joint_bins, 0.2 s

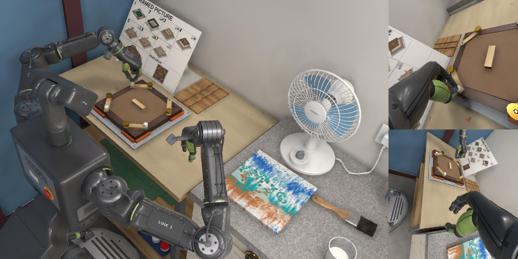R joints 101 76 -61 122 120 -84 -6, 332 -238 197, 0 0 -100, 49 87 0, 31, tips 15 24 124, 23 70 125, 6 70 125, -10 41 66, -21 39 59. L joints 88 61 -74 88 101 -70 -19, 532 297 76, -3 -1 -100, -71 70 2, 0, tips 15 -43 121, 17 -52 122, 6 -44 71, -10 -40 63, -21 -39 57. Torso joints 269. Base. Camera -357 -825 1191, 55 46 -70, 70 -71 8

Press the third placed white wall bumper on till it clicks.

128 128 128 128 128 128 128 82 128 128 128 128 128 128 128 128 128 128 128 128 128 128 128 127 128 128 128 128 129 127 0 128 129 129 128 127 129 128 128 127 128 128 126 128 128 127 128 128 128 128
